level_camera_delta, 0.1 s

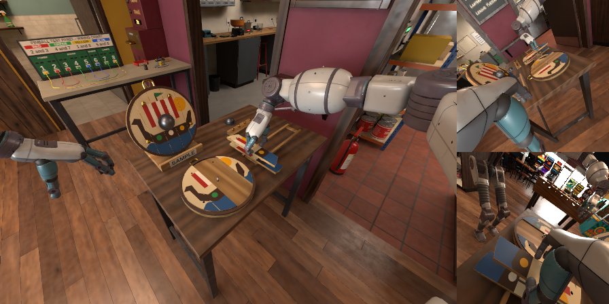R 120 490 586, 2 100 1, -72 2 -70, 29, tips 24 24 135, 24 92 136, 9 56 79. L -439 413 345, 0 100 0, -77 0 -64, 119, tips 21 14 152, 30 -130 154, 6 -130 154. Base. Head -23 41. Camera 1383, 0 65 76, 100 0 0

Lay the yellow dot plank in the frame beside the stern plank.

R459500461500501500485t501516495i502485495m500500500 L500500500t500500500i500500500m500500500 B500500500
